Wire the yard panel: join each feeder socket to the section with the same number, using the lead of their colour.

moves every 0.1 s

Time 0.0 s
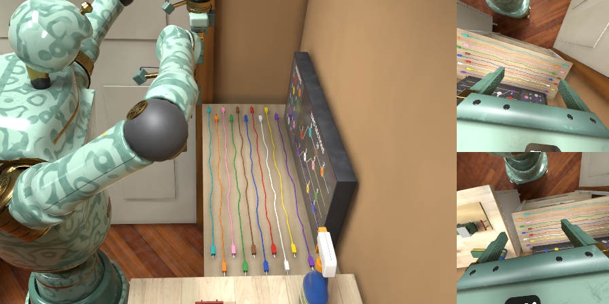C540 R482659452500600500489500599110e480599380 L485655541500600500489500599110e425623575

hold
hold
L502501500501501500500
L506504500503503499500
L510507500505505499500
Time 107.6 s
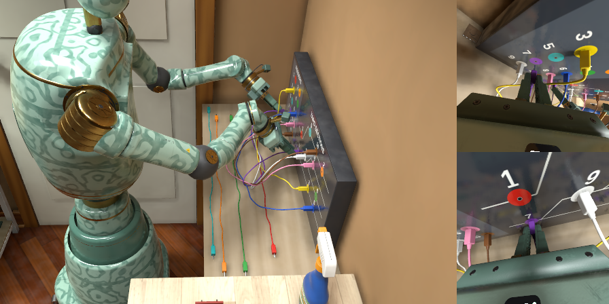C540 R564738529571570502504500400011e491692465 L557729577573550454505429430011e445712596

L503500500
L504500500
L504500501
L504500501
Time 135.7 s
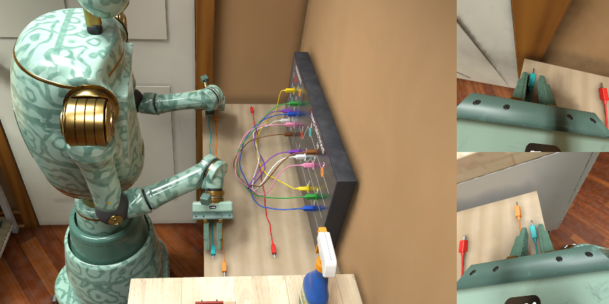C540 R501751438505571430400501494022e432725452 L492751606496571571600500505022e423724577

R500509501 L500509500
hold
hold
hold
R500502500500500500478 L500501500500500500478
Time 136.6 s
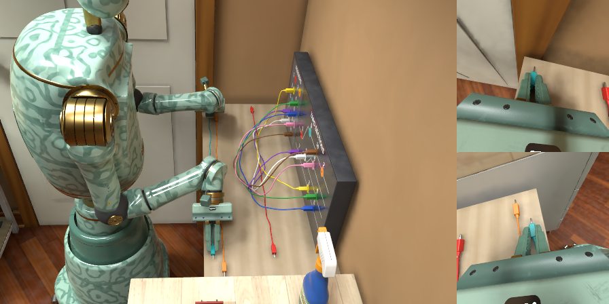C540 R500752439505570429400500494011e432725452 L492752606497571571600500505011e423724578

hold
hold
Re502501494
Re504501490
R501495501 L500495499
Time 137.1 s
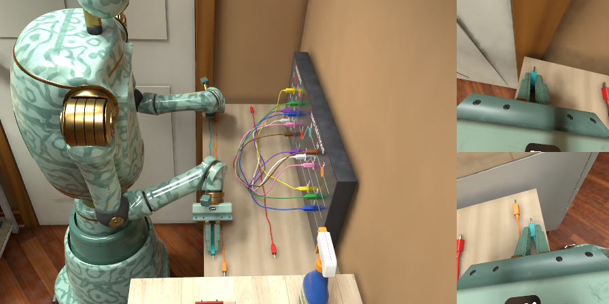C540 R500752439504571429400500494011e433725450 L492752606497571571600500505011e423724578

R502484503 L502488499
R505473508499494499500 L507479499498503500500
R509468513499486498500e500499506 L512476497495507499500
R512468517498479497500e497500498 L515477496491511498500
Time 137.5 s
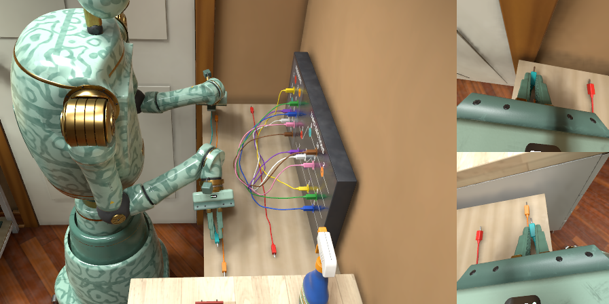C540 R504741443515571431402502480011e433725453 L496744605502574567600499498011e425724576

R512471519498474497500e497501489 L518480496488515496500
R513474521497471497500e501501478 L520482496486518495500
R515475523498470497500 L522483494484519494500
R516475525498470497500 L524483494483519492500
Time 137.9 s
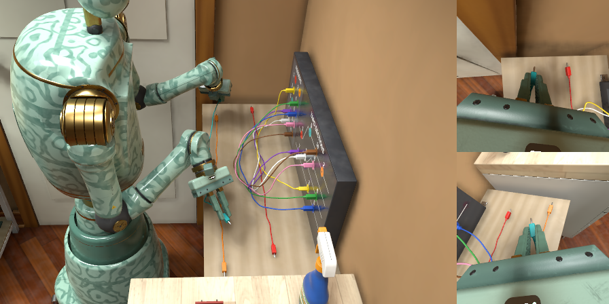C540 R510730452545567441419504442011e434725446 L505736603523586546596489474011e427722581

R517475528498470498500 L526484493483520490500
R517476531497471498500 L527484492483521489500
R517476532497473498500 L527485491482520487500
R517477534498474499500 L528485491482520485500
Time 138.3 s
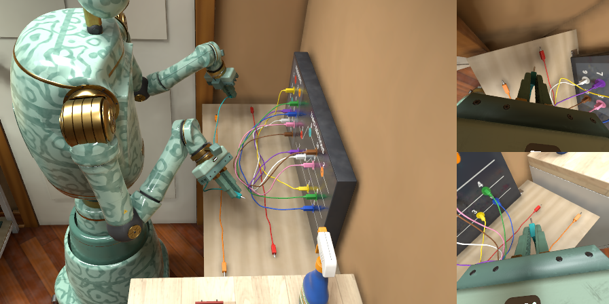C540 R517720465567564462449502414011e443724437 L516730599547587514581464453011e428720591

R516478534498476500500 L528485490483519484500
R515479535498478500500 L528485490484519483500e498496511
R515480535499481500500 L527486489485519482500e500499504
R516482535499483501500 L527487488486519480500e502501499
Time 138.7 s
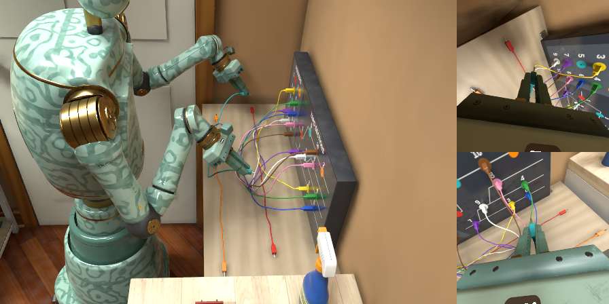C540 R524712480575564482477500403011e455721439 L528723594566573479554436445011e428717596

R516483535499484501500e529490513 L527488488487518479500e505501495
R516483534500486501500e528488514 L526488488488518479500e510501493
R517484533500489502500 L525488488490518479500e515500492
R494505491500504500500 L501499499500501499500
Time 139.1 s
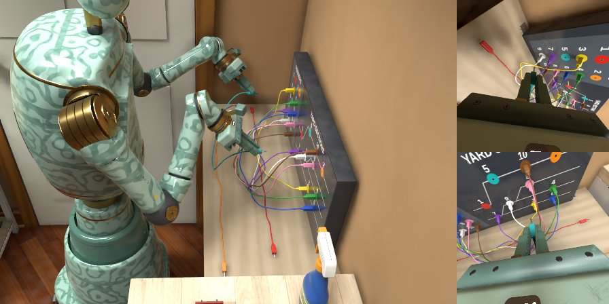C540 R531705493575565494494498400011e467717446 L532721592571562467539426445011e429718595

hold
hold
hold
hold
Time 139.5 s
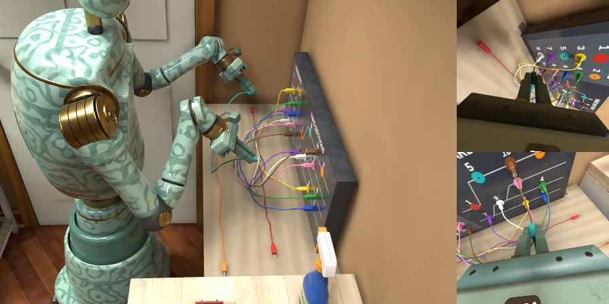C540 R527709487576565489487499401011e462719443 L533721592571561466538426445011e429718595

hold
hold
hold
R505496504 L503498496504504497500
R511493510500500499500 L506496492507509494500
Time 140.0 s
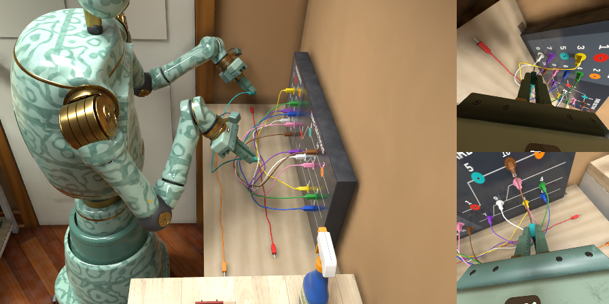C540 R528708487576564489487499401011e463719443 L533720591572561466536426443011e430718595

R514492513500499498500 L509496490509511492500
R514491514501497497500 L511496490510512492500
R514491514501495496500 L511496490511512492500
R515491515501494496500 L513495491510512491500e511498497
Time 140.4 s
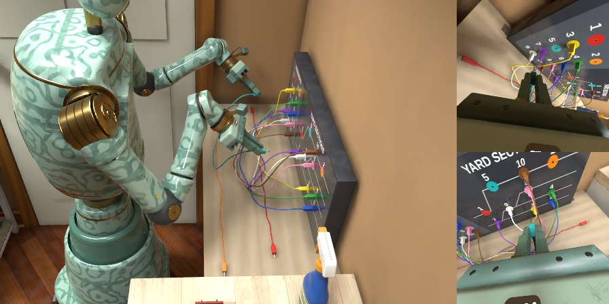C540 R534705493578562492490500401011e469715445 L537719587573558463517433428011e432717596

R521490520501493498500 L521495492507509493500e519497495
R527488524501492501500 L528495492505506496500e526495495
R531489527500492506500 L533496494e530492495
R532492526500493509500 L533497496500501499500e530491494
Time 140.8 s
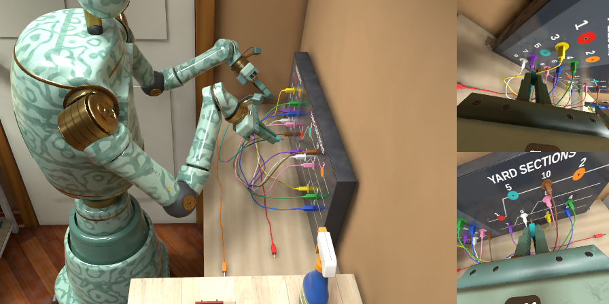C540 R545701502578563500500500400011e480708449 L548717584573556460504438422011e443715593

R528496520500495509500 L526498495494500499500
R523499513500496506500 L518501493488499499500
R517501507500498503500 L510502491484499499500
R515502504 L505502489483499498500
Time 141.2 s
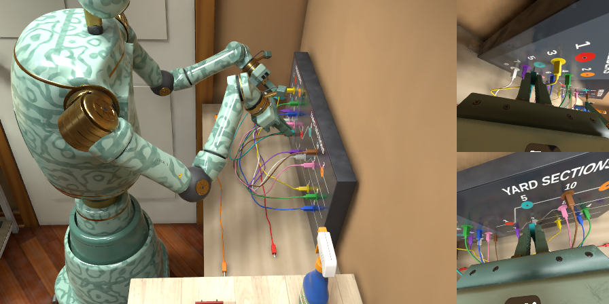C540 R556700508571570504505500400011e487701454 L557717581573549452504427432011e450713590

R513501502 L501502489486500499500
R512501501 L500501490491500499500
R507500500 L500500493496500500500
L500500497498500500500
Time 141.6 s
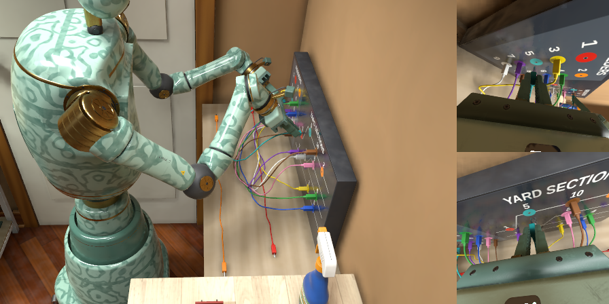C540 R561701509571570504505500400011e490698453 L558718577574540446503418443011e449714588

hold
hold
R502499501 L501498500
R504499502 L503497500
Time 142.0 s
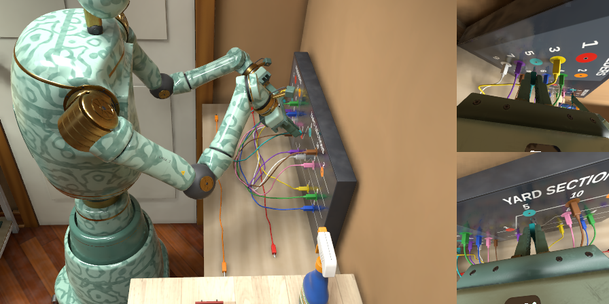C540 R561701509571570504505500400011e490698453 L558718577574540446503418444011e450714588

R505499502 L504498501
R504499501 L504499501
R504500500 L504499500
R505500500 L505499500
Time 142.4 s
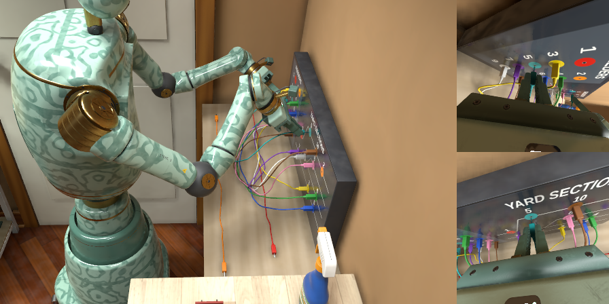C540 R563701509571570504505500400011e491696454 L560718577574540446503418443011e451713588

R507499500 L506499500
R508499500 L507499500
hold
hold
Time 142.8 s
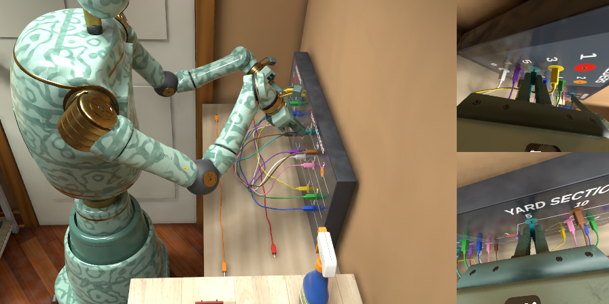C540 R566701509571571503505500400011e492695454 L562717577574540446503418443011e453712588

R501500500
hold
R502500500 L502499499
R506501501 L506500499
R510502501500500499500 L510500499500499499500
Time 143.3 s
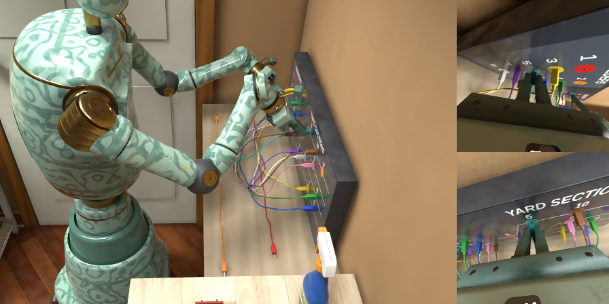C540 R566701509571571503505500400011e493694454 L563717577574541446503418443011e454711588

R512503501500500498500 L512501498
R513503501 L513501497500498498500
L511501497500499499500
L510501498
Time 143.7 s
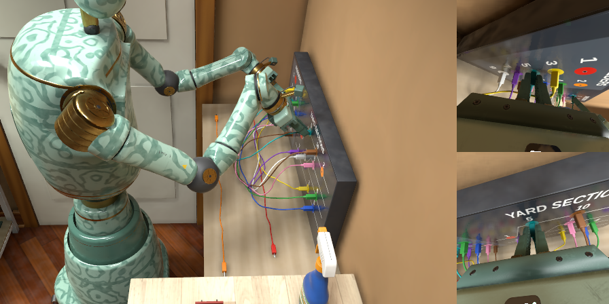C540 R567701510571570503505499400011e493693454 L564718577574541447504418442011e455711587

R507503502 L507501498499500500500e503499495
R504502501501499499500 L503500499
R501501501501499500500 L500500499499501500500
R499500500501500501500 L499499499
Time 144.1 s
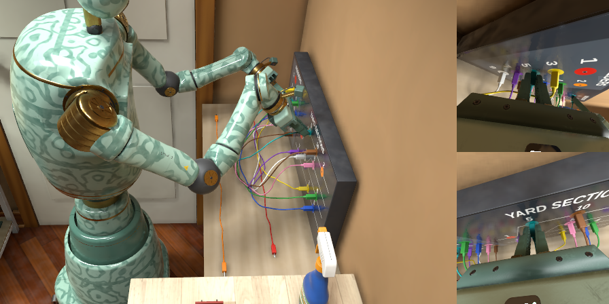C540 R567701509571570503505500400011e493694454 L564718577574540446503418443011e455711587

R499500500 L499499499
L499499499
hold
hold
R499500500500500500513 L499499499500501500513
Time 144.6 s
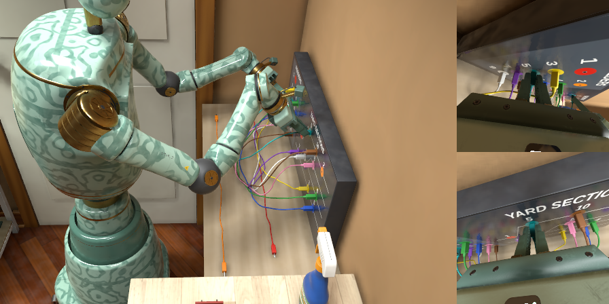C540 R567701510571571503505500400011e493694454 L564718577574540446503418443014e455711587

hold
hold
hold
R495498499 L496499501
R486495498 L491498502500499500500
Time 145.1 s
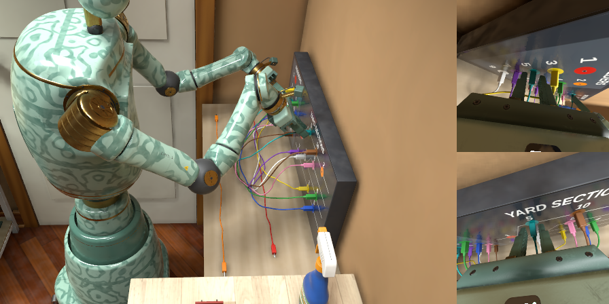C540 R566701509571571503505500400024e493694454 L563717577574540446503418443024e454711587

R475494495500501500500 L484496503501499500500
R465495489499503500500 L477495503501499500500
R461500478499509499500 L472498504503494503500
R463506466498515498500 L468502505507486508500e470515495
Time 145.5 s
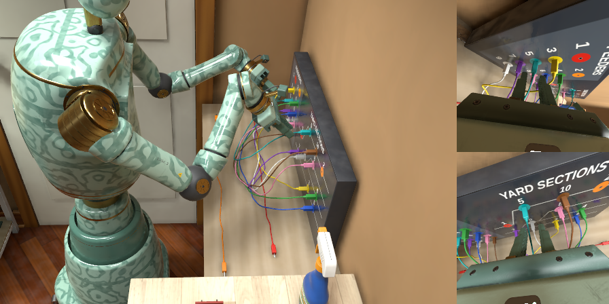C540 R553699505571570499499499400024e486702454 L554716579575543450507419442024e446715589

R468511457498520498500 L467505505510480511500e471515488
R473515452499522499500 L467508506511477512500e475514484
R477516452499522499500 L469510507511477513500e482511480
R480518451499523499500 L470513509511476513500e488509475
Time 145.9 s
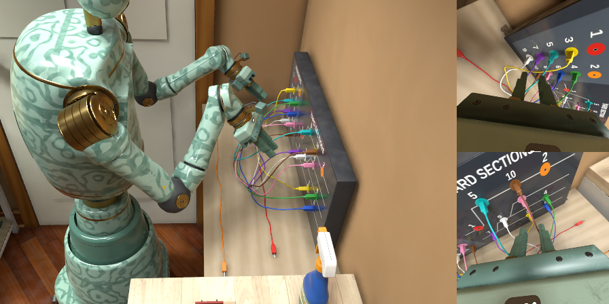C540 R541705487570568478472498404024e472713453 L541720582577561481538432437024e435721583

R481519450499524499500 L470513509512475514500e492508470
R481520451500525499500 L470513509512475514500e496506467
R484516461500520499500e475511500 L477510507509481511500e498503480
R491508480 L488505504505490506500e498500506
